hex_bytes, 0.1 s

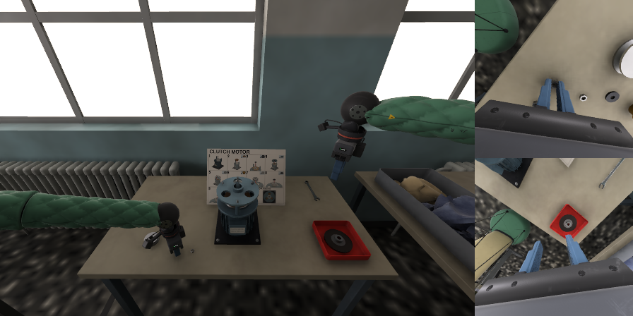R 328 338 482, 0 100 0, 64 0 77, 46. L -248 697 435, 0 100 0, -52 0 85, 12. Base. Head 0 30. Camera 710, 0 51 86, 100 0 0

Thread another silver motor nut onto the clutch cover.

8008008008008008009427FA8037AE800800800FFF800800800800800
